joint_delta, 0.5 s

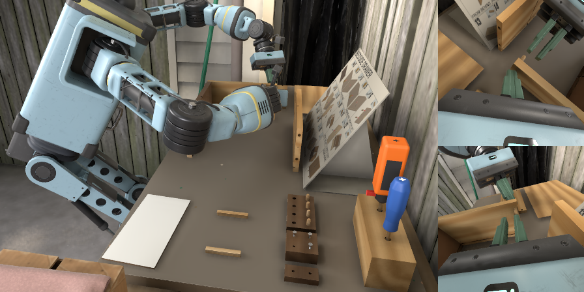R joints 94 61 -73 104 -38 27 -71, 570 -158 137, 37 90 -24, 92 -38 0, 14. L joints 130 9 -104 69 123 -50 145, 607 -88 137, 6 -60 -80, -99 -11 0, 0. Torso joints 346. Base. Camera 154 -1257 551, 19 87 -46, 98 -22 0

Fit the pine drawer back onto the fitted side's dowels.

R568511414525591485417500 B500500500
